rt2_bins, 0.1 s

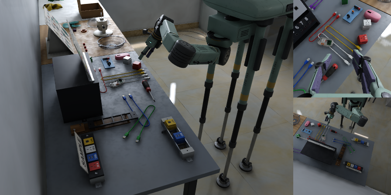R 485 -330 928, 32 -40 -86, -88 -47 -11, 60. Base. Camera 1229 904 1632, -43 -70 -57, -85 53 0

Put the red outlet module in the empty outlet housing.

0 122 108 123 127 136 131 127 128 128 128
